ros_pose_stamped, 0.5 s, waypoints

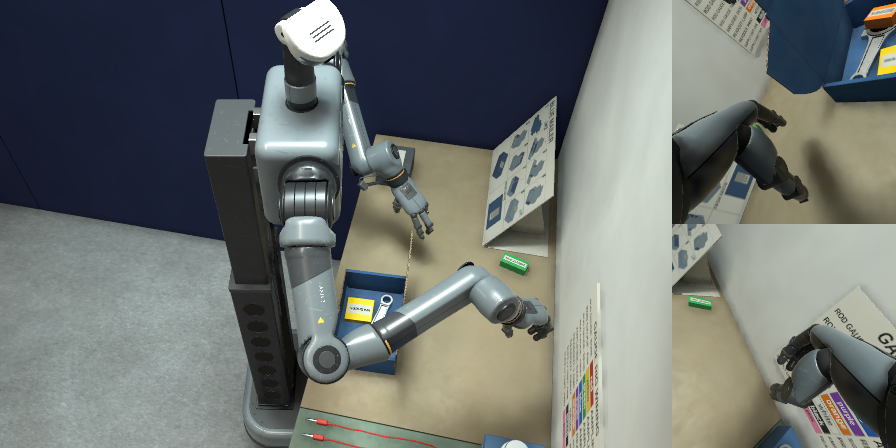R 529 -299 1105, 0 0 -100, 93 38 0, 32, tips 17 23 123, 26 71 125, 6 71 125, -15 71 121. L 315 147 944, 12 14 -98, -67 74 2, 96, tips 16 10 122, 29 -102 125, 6 -104 125, -13 -40 67. Base. Camera 177 -1084 2406, -4 64 -77, 100 3 -2
right_pose: {position: {x: 0.5286, y: -0.2986, z: 1.1054}, orientation: {x: 0.558, y: 0.830, z: -0.001, w: 0.002}}
right_gripper: {position: 0.0316}
right_thumb: {thumb_x: 0.0173, thumb_y: 0.0226, thumb_z: 0.1234}
right_index: {index_x: 0.0257, index_y: 0.0706, index_z: 0.1248}
right_middle: {middle_x: 0.0056, middle_y: 0.0706, middle_z: 0.1247}
right_ring: {ring_x: -0.0148, ring_y: 0.0712, ring_z: 0.1208}
left_pose: {position: {x: 0.3152, y: 0.1473, z: 0.9438}, orientation: {x: -0.360, y: 0.929, z: 0.043, w: 0.081}}
left_gripper: {position: 0.0960}
left_thumb: {thumb_x: 0.0164, thumb_y: 0.0099, thumb_z: 0.1225}
left_index: {index_x: 0.0286, index_y: -0.1019, index_z: 0.1249}
left_middle: {middle_x: 0.0056, middle_y: -0.1041, middle_z: 0.1246}
left_ring: {ring_x: -0.0131, ring_y: -0.0403, ring_z: 0.0667}
base: {forward: 0.0000, left: 0.0000, turn_left: 0.000}

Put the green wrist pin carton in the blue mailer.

right_pose: {position: {x: 0.5295, y: -0.2989, z: 1.1047}, orientation: {x: 0.558, y: 0.830, z: -0.001, w: 0.002}}
right_gripper: {position: 0.0319}
right_thumb: {thumb_x: 0.0171, thumb_y: 0.0224, thumb_z: 0.1236}
right_index: {index_x: 0.0258, index_y: 0.0713, index_z: 0.1248}
right_middle: {middle_x: 0.0056, middle_y: 0.0713, middle_z: 0.1247}
right_ring: {ring_x: -0.0152, ring_y: 0.0711, ring_z: 0.1208}
left_pose: {position: {x: 0.5038, y: 0.1156, z: 0.9087}, orientation: {x: -0.457, y: 0.883, z: 0.052, w: 0.098}}
left_thumb: {thumb_x: 0.0165, thumb_y: 0.0100, thumb_z: 0.1224}
left_index: {index_x: 0.0291, index_y: -0.1030, index_z: 0.1248}
left_middle: {middle_x: 0.0056, middle_y: -0.1043, middle_z: 0.1246}
left_ring: {ring_x: -0.0132, ring_y: -0.0403, ring_z: 0.0668}
